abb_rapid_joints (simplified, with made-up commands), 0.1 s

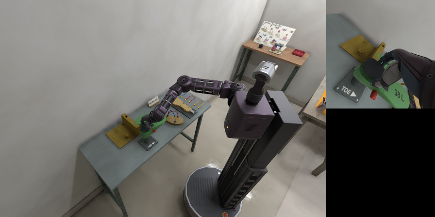R joints 87 21 -112 80 52 -77 111, 603 -106 983, 3 -1 -100, 77 -63 3, 48, tips 13 7 105, 20 69 105, 5 66 106, -8 35 50, -18 33 46. Torso joints 773. Base. Camera 443 692 1939, 4 -72 -70, -100 -8 2
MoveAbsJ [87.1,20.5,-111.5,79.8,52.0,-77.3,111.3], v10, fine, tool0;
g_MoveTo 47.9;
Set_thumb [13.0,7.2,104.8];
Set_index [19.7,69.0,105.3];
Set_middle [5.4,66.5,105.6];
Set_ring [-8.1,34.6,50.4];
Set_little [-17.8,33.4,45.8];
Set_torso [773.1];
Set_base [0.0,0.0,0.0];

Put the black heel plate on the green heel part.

MoveAbsJ [86.8,20.8,-111.8,79.8,51.9,-76.5,111.8], v20, fine, tool0;
g_MoveTo 32.9;
Set_thumb [13.2,12.3,104.7];
Set_index [19.6,67.6,105.3];
Set_middle [5.3,62.4,104.9];
Set_ring [-8.1,34.8,50.2];
Set_little [-17.1,33.7,46.5];
Set_base [-0.1,0.1,0.0];
